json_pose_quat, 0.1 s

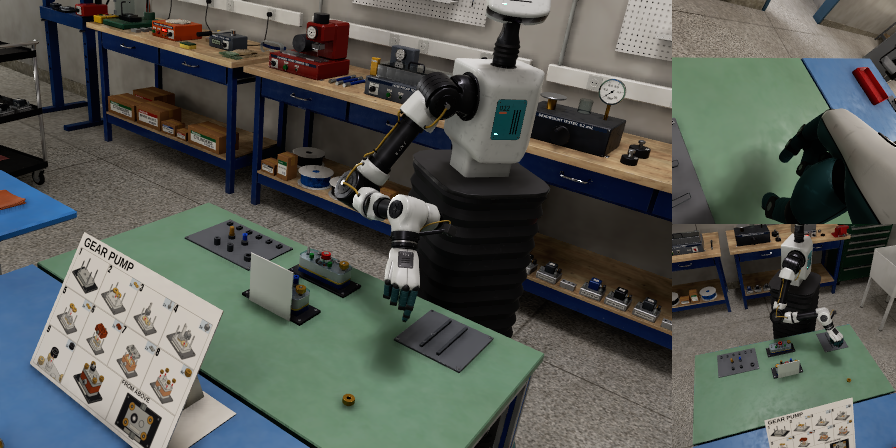R 390 -367 127, 0 0 -100, 96 -29 0, 21, tips 15 21 124, 15 72 126, 6 43 74, -10 40 66, -21 39 60. Base. Camera 1515 -910 905, -86 28 -43, 26 96 9
{"arm": {"position": [0.390, -0.367, 0.127], "rotation": [0.002, -0.804, -0.594, 0.001], "gripper": 0.021, "thumb": [0.015, 0.021, 0.124], "index": [0.015, 0.072, 0.126], "middle": [0.006, 0.043, 0.074], "ring": [-0.010, 0.040, 0.066], "little": [-0.021, 0.039, 0.060]}, "base": [0.000, 0.000, 0.000]}

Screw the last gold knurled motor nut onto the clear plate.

{"arm": {"position": [0.437, -0.421, 0.126], "rotation": [-0.001, -0.802, -0.598, -0.002], "thumb": [0.014, 0.021, 0.124], "ring": [-0.010, 0.041, 0.065]}}
